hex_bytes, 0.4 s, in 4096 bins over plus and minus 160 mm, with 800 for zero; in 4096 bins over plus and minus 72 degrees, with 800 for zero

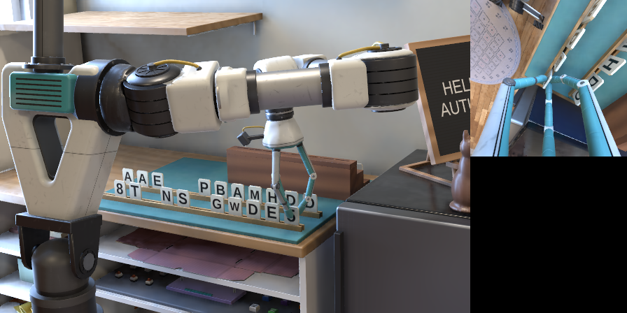R 97 564 1584, 9 99 -6, 51 0 86, 5, tips 0 -11 200, 5 4 200, -8 5 200. Base. Camera 615, -1 27 96, 100 5 0

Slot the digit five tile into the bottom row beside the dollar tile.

7F181664E80280D82BEC48008D37A56FA7727858FB76878E800800800
